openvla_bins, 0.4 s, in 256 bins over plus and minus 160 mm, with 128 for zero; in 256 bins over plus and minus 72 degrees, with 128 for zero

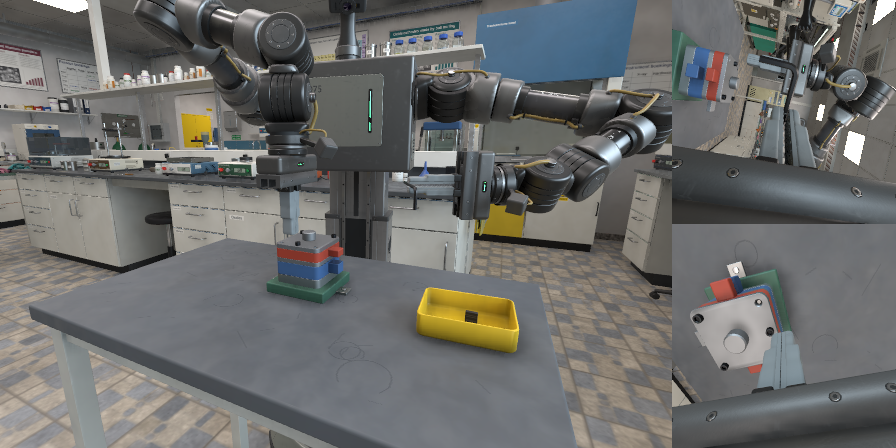R -78 5 580, 0 97 23, -45 20 -87, 0. L 133 -66 571, -100 0 2, 0 -97 -23, 4. Camera 267, 0 -97 -23

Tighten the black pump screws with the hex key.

137 84 116 128 181 140 53 106 127 132 128 128 128 0
